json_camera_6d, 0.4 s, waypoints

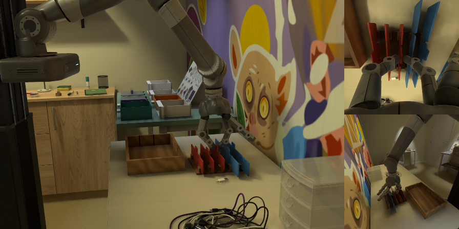R 161 105 1252, 8 97 24, 98 -12 14, 8, tips 0 -17 176, 30 125 157, 0 14 179, -30 125 157. Camera 482, -2 -97 -24
{"arm": {"position": [0.161, 0.105, 1.252], "rotation": [-0.160, -0.227, 0.961, 0.984, -0.120, 0.135], "gripper": 0.008, "thumb": [0.000, -0.017, 0.176], "index": [0.030, 0.125, 0.157], "middle": [0.000, 0.014, 0.179], "ring": [-0.030, 0.125, 0.157]}}

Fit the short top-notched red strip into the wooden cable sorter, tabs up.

{"arm": {"position": [0.162, 0.110, 1.253], "rotation": [-0.159, -0.227, 0.961, 0.983, -0.124, 0.133], "gripper": 0.000, "thumb": [0.000, -0.014, 0.176], "index": [0.030, 0.125, 0.157], "middle": [0.000, 0.009, 0.178], "ring": [-0.030, 0.125, 0.157]}}
